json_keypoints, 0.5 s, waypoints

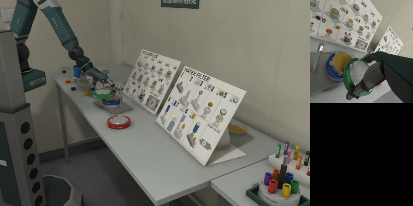R 139 -449 952, 0 -3 -100, 15 -99 3, 96, tips 15 -7 124, 21 112 119, 4 112 122. Base. Camera -1049 -1174 1412, 88 32 -36, 34 -94 0
{"arm": {"points": [138.9, -444.7, 1071.7, 130.3, -391.3, 949.9, 147.4, -506.0, 953.6], "thumb": [15.0, -7.1, 124.3], "index": [21.0, 112.4, 119.4], "middle": [4.1, 112.2, 122.1]}, "base": [0.0, 0.0, 0.000]}

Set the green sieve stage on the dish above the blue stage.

{"arm": {"points": [193.3, -456.8, 1105.5, 179.5, -408.4, 983.6, 207.8, -514.0, 987.5], "thumb": [14.4, 16.1, 127.3], "index": [19.7, 99.1, 123.3], "middle": [5.7, 99.8, 123.9]}, "base": [0.2, 0.0, 0.000]}
